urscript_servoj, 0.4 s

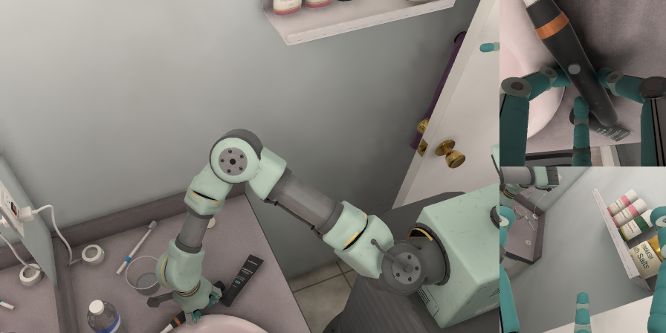R joints 98 49 -17 126 -87 76 -100, 281 -109 607, 27 96 -7, 92 -24 33, 142, tips 0 -82 147, 71 41 147, -71 41 147. L joints 123 34 120 109 55 53 -111, 228 575 29, 6 -13 -99, 89 46 -1, 31, tips 0 25 146, 19 -11 145, -19 -13 145. Torso joints 292. Camera -252 620 1137, 60 -22 -77, -34 -94 0
servoj([1.7086, 0.8566, -0.2948, 2.1906, -1.5172, 1.3215, -1.7453]) # right
rq_move(0) # right
set_thumb([0.000, -0.082, 0.147]) # right
set_index([0.071, 0.041, 0.147]) # right
set_middle([-0.071, 0.041, 0.147]) # right
servoj([2.1399, 0.5978, 2.0988, 1.8985, 0.9583, 0.9278, -1.9413]) # left
rq_move(200) # left
set_thumb([0.000, 0.025, 0.146]) # left
set_index([0.019, -0.011, 0.145]) # left
set_middle([-0.019, -0.013, 0.145]) # left
set_torso([0.292])

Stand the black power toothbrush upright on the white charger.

servoj([1.7061, 0.8569, -0.2949, 2.1895, -1.5169, 1.3214, -1.7481]) # right
servoj([2.3245, 0.4915, 1.9045, 2.0849, 0.9032, 0.9266, -2.0456]) # left
rq_move(228) # left
set_thumb([0.000, 0.015, 0.143]) # left
set_index([0.014, -0.006, 0.142]) # left
set_middle([-0.014, -0.003, 0.141]) # left
